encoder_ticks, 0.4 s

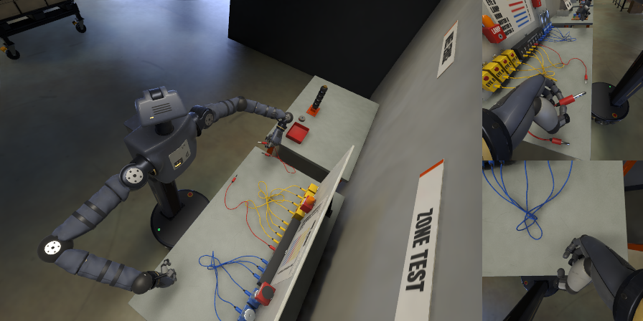R joints 58 93 -83 109 106 -55 47, 356 -373 142, -38 67 -64, 68 -26 -68, 13, tips 17 27 106, 17 67 108, 6 43 74, -10 40 66, -21 39 60. L joints 16 72 -13 67 117 -103 -63, 362 504 181, -45 -27 -85, -51 86 0, 3, tips 17 -33 106, 18 -58 108, 6 -45 63, -10 -43 56, -22 -42 51. Torso joints 813. Base. Camera 623 -424 1311, -23 53 -82, 84 54 11
2705,3101,1103,3292,3249,1427,2581,13,17,27,106,17,67,108,6,43,74,-10,40,66,-21,39,60,2231,2867,1895,2807,3379,876,1335,3,17,-33,106,18,-58,108,6,-45,63,-10,-43,56,-22,-42,51,813,0,0,2048

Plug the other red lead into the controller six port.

2705,3102,1103,3292,3250,1426,2580,14,17,27,106,17,67,108,6,43,74,-10,40,66,-21,39,60,2082,3063,1963,2856,3638,937,1468,0,18,-44,101,20,-47,102,6,-45,63,-10,-44,55,-21,-42,51,812,0,0,2048
